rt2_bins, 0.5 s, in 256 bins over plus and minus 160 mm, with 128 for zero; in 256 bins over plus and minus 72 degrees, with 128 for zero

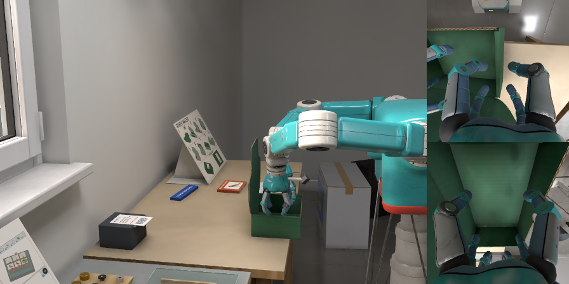R 446 30 839, -2 16 -99, -73 67 12, 109, tips 0 -62 123, 61 0 123, 0 61 123, -61 0 123. L 442 160 851, 0 -18 -98, -73 68 -12, 51, tips 0 32 123, 32 0 123, 0 -33 122, -32 0 123. Base. Camera 280 1746 1410, 22 -95 -21, -98 -22 -1

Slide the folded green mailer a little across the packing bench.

0 126 157 91 132 128 128 32 128 128 128 128 128 128 128 128 128 128 128 128 127 136 113 123 128 128 146 128 136 131 138 128 131 128 119 131 118 128 131 128 128 128
